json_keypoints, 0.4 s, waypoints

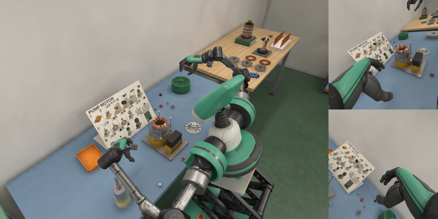R 464 -210 381, 40 13 -91, 87 26 42, 37, tips 15 21 124, 24 73 125, 6 73 126, -10 40 66, -21 39 60. L 411 363 246, -11 -38 -92, -76 62 -17, 75, tips 15 -2 124, 24 -92 126, 6 -92 125, -10 -40 66, -22 -39 60. Base. Camera -95 751 1056, 45 -59 -66, -81 -59 -3
{"right": {"points": [415.8, -225.9, 489.6, 439.1, -217.8, 368.8, 488.7, -202.9, 392.8], "thumb": [14.9, 20.7, 124.0], "index": [23.7, 72.5, 125.4], "middle": [6.3, 73.0, 125.6], "ring": [-9.8, 40.3, 66.1], "little": [-21.5, 38.7, 59.9]}, "left": {"points": [424.6, 408.2, 356.0, 375.1, 392.1, 237.9, 447.4, 333.1, 253.6], "thumb": [14.8, -2.0, 124.2], "index": [23.9, -91.5, 125.6], "middle": [6.3, -91.7, 125.2], "ring": [-10.1, -40.2, 66.1], "little": [-21.7, -38.7, 59.7]}, "base": [0.0, 0.0, 0.000]}

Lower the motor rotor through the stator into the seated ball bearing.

{"right": {"points": [415.4, -250.6, 511.2, 439.3, -246.5, 390.2, 490.7, -237.4, 414.4], "thumb": [14.8, 20.6, 123.9], "index": [24.2, 72.6, 125.3], "ring": [-9.8, 40.4, 65.9], "little": [-21.1, 38.7, 59.5]}, "left": {"points": [413.4, 516.2, 352.3, 349.7, 482.5, 245.1, 435.6, 441.3, 249.5], "thumb": [14.9, -1.6, 124.8], "middle": [6.2, -92.4, 125.1], "ring": [-10.2, -39.9, 65.4], "little": [-21.2, -39.2, 59.4]}, "base": [-0.1, 0.0, 0.000]}
